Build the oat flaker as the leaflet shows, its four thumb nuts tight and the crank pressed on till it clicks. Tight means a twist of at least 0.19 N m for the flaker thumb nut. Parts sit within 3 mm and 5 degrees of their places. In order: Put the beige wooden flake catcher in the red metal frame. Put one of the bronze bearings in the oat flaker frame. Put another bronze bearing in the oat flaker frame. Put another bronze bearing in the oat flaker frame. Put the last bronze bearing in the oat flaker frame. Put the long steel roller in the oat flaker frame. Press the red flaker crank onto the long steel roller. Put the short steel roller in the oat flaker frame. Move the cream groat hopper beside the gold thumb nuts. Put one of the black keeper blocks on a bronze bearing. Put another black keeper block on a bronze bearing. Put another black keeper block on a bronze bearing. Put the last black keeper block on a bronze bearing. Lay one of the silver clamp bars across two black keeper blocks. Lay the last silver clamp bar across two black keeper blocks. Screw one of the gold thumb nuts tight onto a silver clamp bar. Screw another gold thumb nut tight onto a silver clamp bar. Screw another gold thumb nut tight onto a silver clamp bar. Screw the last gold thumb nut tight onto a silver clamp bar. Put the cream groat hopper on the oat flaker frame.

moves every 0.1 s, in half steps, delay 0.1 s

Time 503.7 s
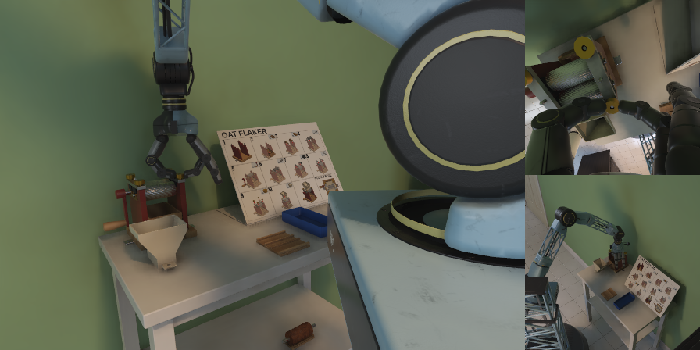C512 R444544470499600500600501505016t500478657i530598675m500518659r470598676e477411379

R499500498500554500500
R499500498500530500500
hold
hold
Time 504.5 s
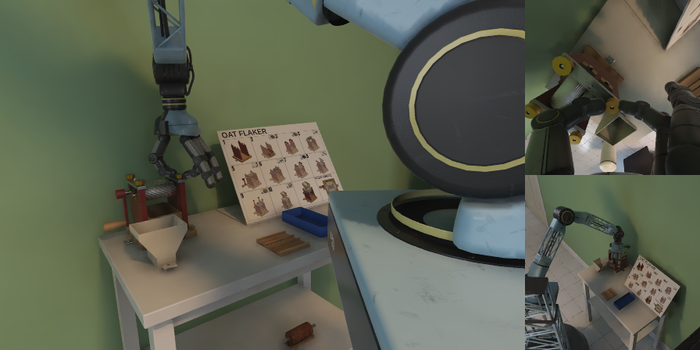C512 R444544470499600501597501478019t500477657i530596676m500520660r470598676e474412377

R500500500500454500500t500499500m500500499
R500500500500422500500
R500500500500408500500t500496500m500502500
R498498501500406500500t500495500m500503500
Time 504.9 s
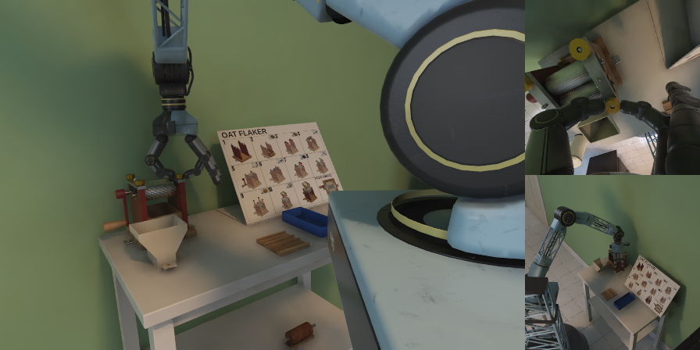C512 R444544470500600500596500528022t500476657i530597676m500521660r470598676e479410381

R498498501500406500500t500495500m500504500
R500500500500406500500t500498500e539490526
R502500499500406500500t500501500i500508496r500508496
R502498499500406500500t500501500i500515491r500515491
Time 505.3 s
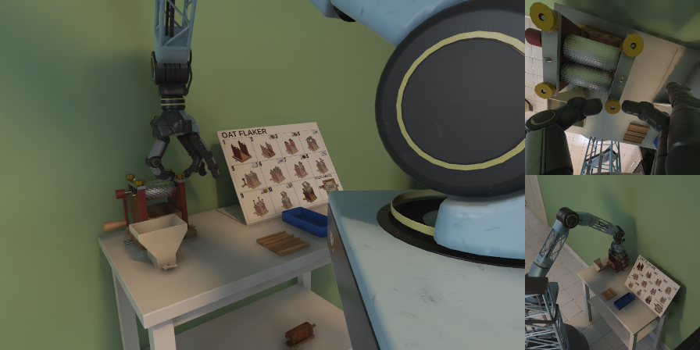C512 R444544470500600500545500589029t500473657i530601674m500525660r470602674e487408386

R499498498500416500500t500501501i500516490r500515491
R499500498500448500500i500513491r500512492
R500500500500476500500t500502501i500515488m500498500r500515488
R500500500500488500500t500505500m500495500
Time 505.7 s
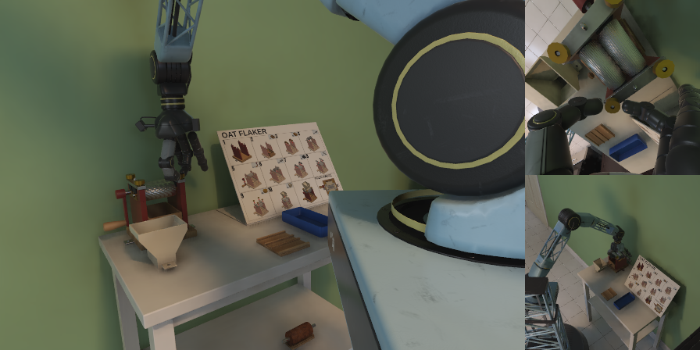C512 R444544470500600500512500599028t500473658i530617664m500525660r470617664e491408388

R500500500500492500500i500508493r500508493
Rt500504500m500495500
Rt500498500m500495500
Rt500502498i500499501m500493497r500499500
Rt500509495i500495504m500484491r500496503
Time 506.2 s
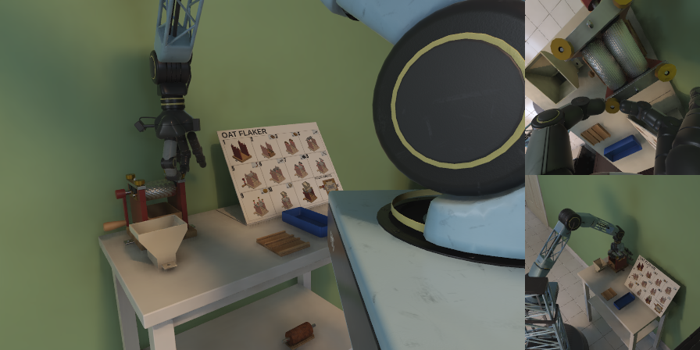C512 R444544470500600500509500600021t500476658i530624657m500520660r470624658e492408389

R499500498498502501500t500516491i500493506m500476484r500493506
R501498497500506500500i500492506m500476485r500493505
R501498497500514500500t500516492i500492506m500474485r500494504
R499498498500536500500i500492506r500495504
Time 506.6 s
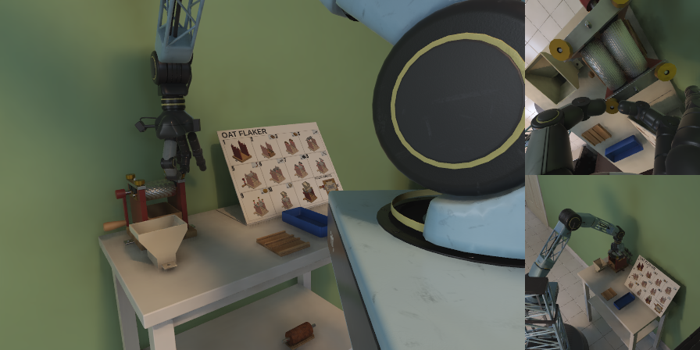C512 R444545470500600500512500599017t500478656i530617663m500518659r470613667e491408388

R500498500500556500500i500492505
R500498500500564500500i500492505r500501499
R500498500500564500500i500492505
R502498499500564500500i500492505r500499501
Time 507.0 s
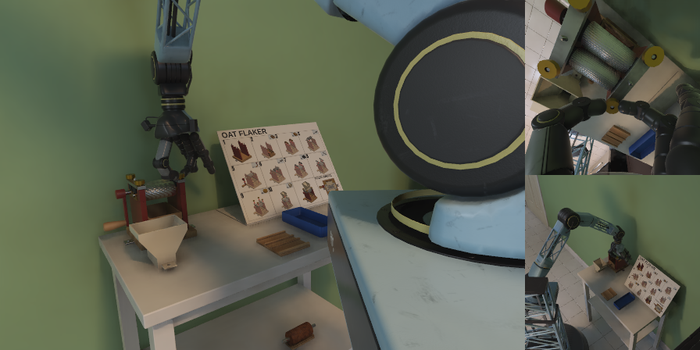C512 R444544470500600500556500583016t500479657i530606670m500518659r470608670e486409385

R502498499500564500500i500492504r500496502
R500498500500562500500i500491504
R500500500500562500500
R502500499500564500500i500496502r500496502e483504487
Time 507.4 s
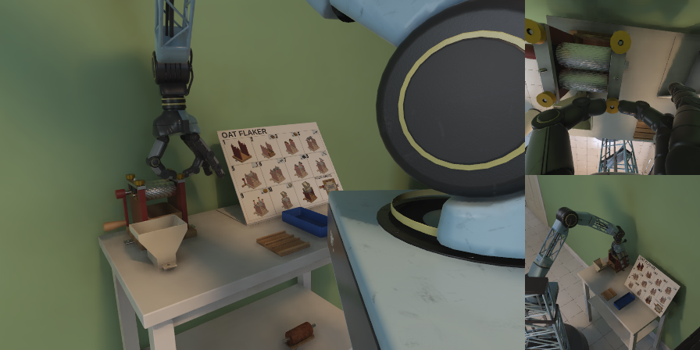C512 R444544470499600500588501547016t500479657i530597675m500518659r470604672e481410382

R502500499502564499500r500495502
R500500500502562499500
R499498498500562500500i500499501r500495502
R499498498500562500500r500495502
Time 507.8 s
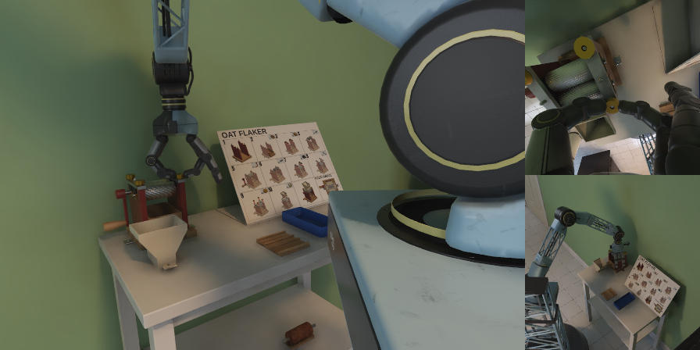C512 R444544470500600500600500506016t500479657i530595676m500518659r470599674e477411379

R500500500500554500500
R500500500500532500500
hold
hold
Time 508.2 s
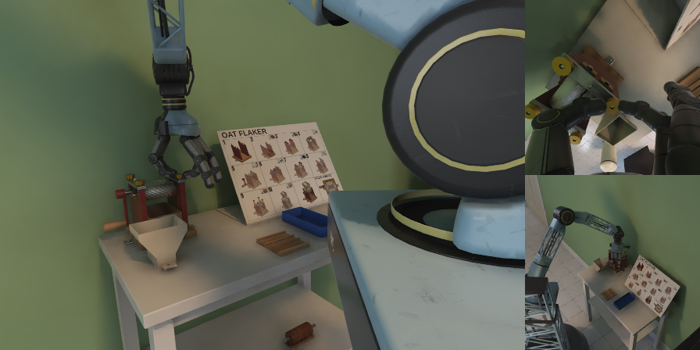C512 R445544470499600500596501473016t500479657i530594676m500518659r470595676e474412377

R499500498500496500500t500514493m500476486
R499500498500494500500t500506497m500488495
R500498500500492500500t500499500m500499500
R500500500500484500500m500500501
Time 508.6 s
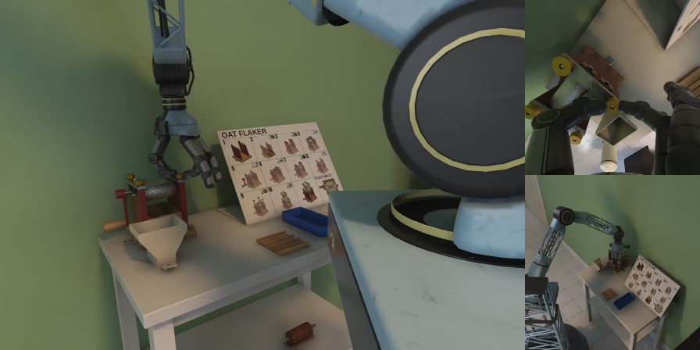C512 R445544470499600500597501477018t500478657i530594676m500519660r470595676e474412377

R500500500500454500500t500499500m500500499
R500500500500422500500m500500499
R500500500500408500500t500498500m500501499
R500498500500406500500t500495500m500503499
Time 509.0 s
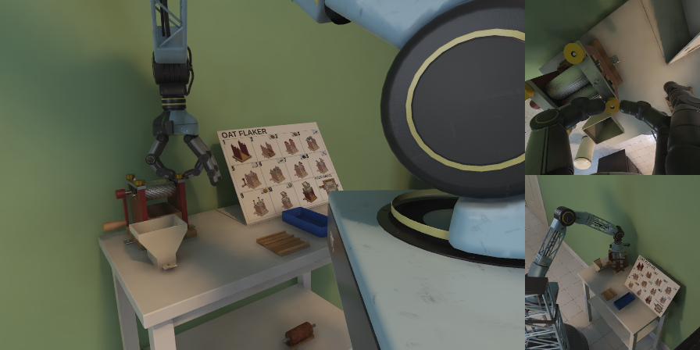C512 R444544470500600500598500519021t500477657i530594676m500521660r470595676e479410381

R499498498500406500500m500504499
R499500498501404502500t500496499e541490525
R500500500501404502500t500499500i500507497m500502500r500507497
R500498500500406500500i500517491m500501501r500516491
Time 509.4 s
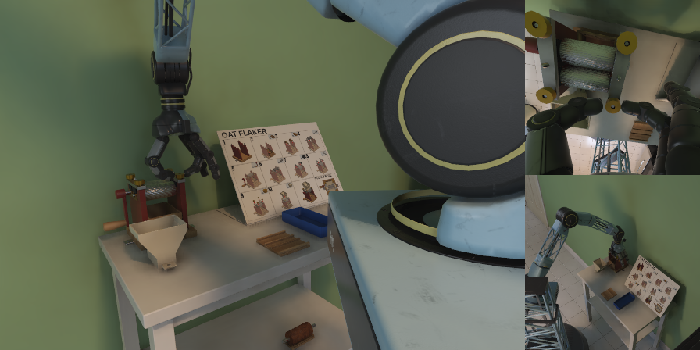C512 R444545470500600500560500580029t500472657i530595676m500525659r470595676e487408386

R499498498500418500500t500501501i500517491m500500501r500517491
R500500500500448500500i500516490r500516490
R500500500500476500500t500503501i500517487m500498501r500517487
R500500500500488500500t500505500m500495500
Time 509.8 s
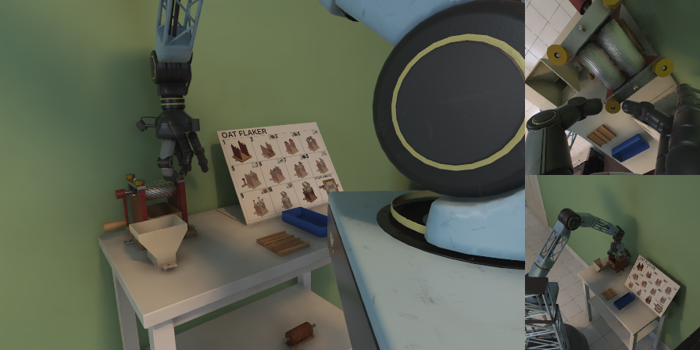C512 R444544470500600500512500599028t500473658i530617664m500525660r470616664e491408388

R499500498500492500500i500508493
Rt500504500m500495500
Rt500503500m500499500
Rt500502498i500499501m500493496r500499502
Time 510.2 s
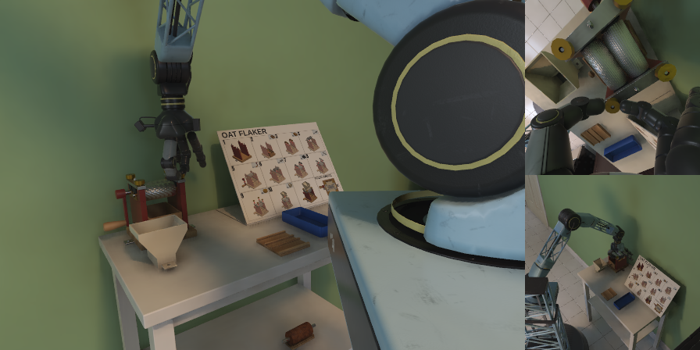C512 R444544470500600500509500600021t500477658i530624657m500521661r470624657e492408388

Rt500508495i500494505m500483490r500496504
Rt500514491i500493506m500474484r500493506
R500498500500502500500t500514492i500493506m500474485r500493506
R502498499500506500500t500515492i500492506m500474485r500492506
